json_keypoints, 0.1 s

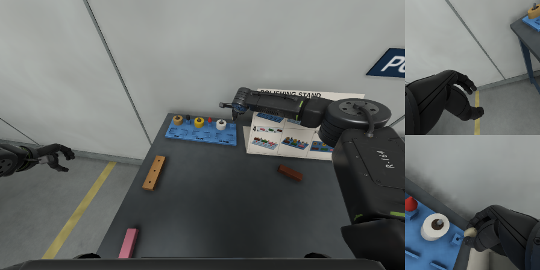R 670 -167 92, 0 0 -100, 96 -26 0, 12, tips 12 27 104, 20 52 105, 5 52 105, -9 36 47, -18 35 43. L 373 471 142, 0 0 -100, -95 -32 0, 35, tips 12 -15 104, 20 -63 105, 5 -63 105, -8 -34 56, -18 -33 50. Base. Head 0 48. Camera 132 1 558, 67 0 -74, 0 -100 0
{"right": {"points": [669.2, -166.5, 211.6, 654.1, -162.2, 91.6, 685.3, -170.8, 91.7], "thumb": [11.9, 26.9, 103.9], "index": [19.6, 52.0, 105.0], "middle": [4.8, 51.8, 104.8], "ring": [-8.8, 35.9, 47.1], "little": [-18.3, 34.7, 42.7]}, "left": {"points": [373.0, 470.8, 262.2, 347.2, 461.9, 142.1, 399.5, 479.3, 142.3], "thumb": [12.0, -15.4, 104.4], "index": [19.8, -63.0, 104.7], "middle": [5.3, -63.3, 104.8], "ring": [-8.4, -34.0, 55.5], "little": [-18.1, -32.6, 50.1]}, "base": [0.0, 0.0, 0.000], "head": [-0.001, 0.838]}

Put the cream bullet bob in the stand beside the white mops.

{"right": {"points": [669.4, -164.6, 208.0, 660.2, -161.9, 87.9, 679.4, -167.2, 88.0], "thumb": [13.7, 39.9, 99.6], "index": [19.0, 44.3, 102.3], "middle": [5.2, 45.5, 101.9], "ring": [-9.0, 36.2, 47.0], "little": [-18.0, 34.7, 42.7]}, "left": {"points": [373.0, 470.9, 262.2, 347.2, 462.0, 142.1, 399.6, 479.4, 142.2], "thumb": [12.2, -15.7, 104.4], "index": [19.8, -63.7, 104.7], "middle": [5.3, -63.0, 104.8], "ring": [-8.5, -34.1, 55.0], "little": [-17.9, -32.6, 50.1]}, "base": [0.0, 0.2, 0.000]}
